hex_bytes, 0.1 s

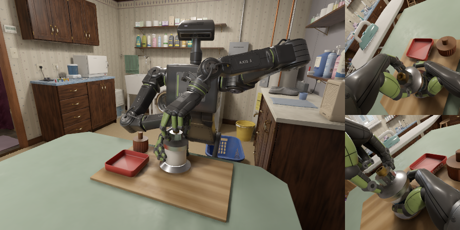R 17 304 539, 31 42 -85, -94 0 -35, 63, tips 16 9 124, 25 86 125, 7 87 125, -10 43 56, -22 41 51. L 19 228 537, 1 100 0, 85 -1 52, 51, tips 15 -14 124, 24 -80 125, 7 -80 125, -10 -41 66, -22 -40 59. Base. Camera 355, 1 29 96, 100 -2 0

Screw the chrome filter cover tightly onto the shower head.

7FF8037FB8008008007F68008008008008008008008008008008008008008008008047FD7FA8088035E177E800800800800800800800800800800800800800800800800800800
